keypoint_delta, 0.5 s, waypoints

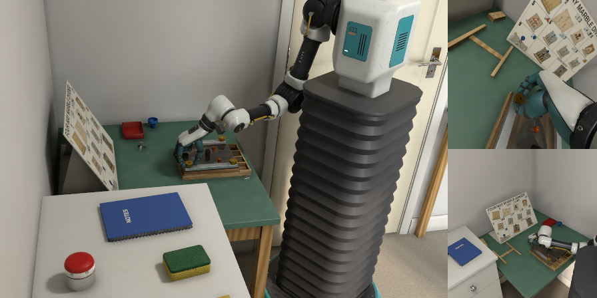R -65 913 1526, 0 100 1, -98 0 -18, 27, tips 15 26 124, 24 67 125, 6 68 126, -10 40 63, -22 39 58. Base. Camera 978, 3 49 87, 100 -6 0

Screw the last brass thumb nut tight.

R500500501473500538529500459t500500500i501500500m500500500r500501503l501500502 B500501499
